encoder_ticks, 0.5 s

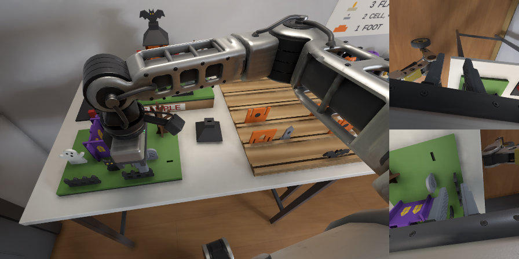R joints 84 11 -90 106 -96 90 13, 342 29 84, 0 0 -100, -99 15 0, 24. L joints 116 89 -105 118 95 -99 -76, 331 401 167, 0 0 -100, 97 -26 0, 34. Torso joints 349. Base. Head -17 50. Camera 114 -22 438, 61 -19 -77, -29 -96 0
3006,2175,1023,3251,957,3076,2198,24,3365,3066,851,3390,3128,920,1182,34,349,0,0,2048,1855,2618

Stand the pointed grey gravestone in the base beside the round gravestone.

3038,2442,1053,3431,1006,3096,2111,24,3367,3065,853,3389,3130,916,1183,34,347,0,0,2048,1855,2617
